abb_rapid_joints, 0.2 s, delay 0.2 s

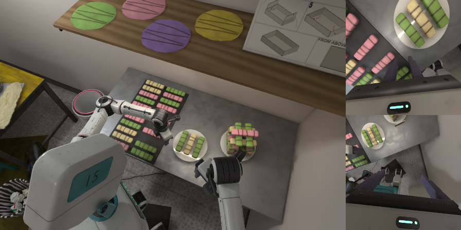R joints 140 36 -100 90 -49 109 -122, 384 -180 412, 0 0 -100, 0 -100 0, 128. L joints 69 45 -68 110 78 -101 55, 433 202 83, 1 0 -100, -9 -100 0, 36. Torso joints 339. Base. Camera 212 -228 1175, 28 42 -86, 80 -60 -3
T_ROB_R: MoveAbsJ [140.0,36.2,-100.4,90.3,-48.7,108.8,-122.5], vmax, fine, tool0;
T_ROB_R: g_MoveTo 128.0;
T_ROB_L: MoveAbsJ [69.5,45.4,-68.3,109.7,78.3,-100.8,55.3], vmax, fine, tool0;
T_ROB_L: g_MoveTo 36.5;
Set_torso [338.7];
Set_base [0.0,0.0,0.0];

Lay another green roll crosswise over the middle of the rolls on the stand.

T_ROB_L: MoveAbsJ [67.2,54.6,-68.0,120.6,80.3,-99.4,31.6], vmax, fine, tool0;
Set_base [-0.2,0.0,0.0];
